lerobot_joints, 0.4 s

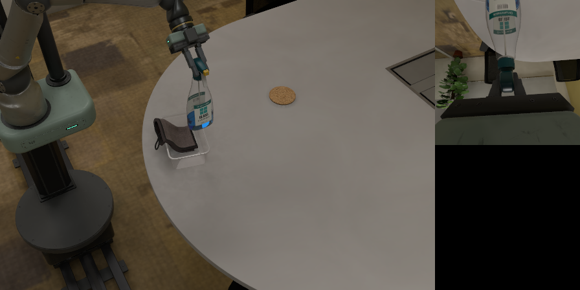R joints -32 26 44 90 -72 71 98, 434 465 369, 77 -1 -64, 1 100 0, 21. Torso joints 462. Base. Camera 1417 -48 1305, -57 33 -75, 51 86 -1
{"j1.pos": -31.9, "j2.pos": 25.8, "j3.pos": 44.5, "j4.pos": 90.4, "j5.pos": -71.7, "j6.pos": 70.9, "j7.pos": 98.1, "grip.pos": 19, "t1.pos": 462.3, "forward.pos": 0.0, "left.pos": 0.0, "turn_left.pos": 0.0}

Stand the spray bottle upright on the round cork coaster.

{"j1.pos": -38.2, "j2.pos": 33.1, "j3.pos": 45.7, "j4.pos": 81.1, "j5.pos": -76.2, "j6.pos": 64.9, "j7.pos": 87.7, "grip.pos": 10, "t1.pos": 462.1, "forward.pos": 0.0, "left.pos": 0.0, "turn_left.pos": 0.0}
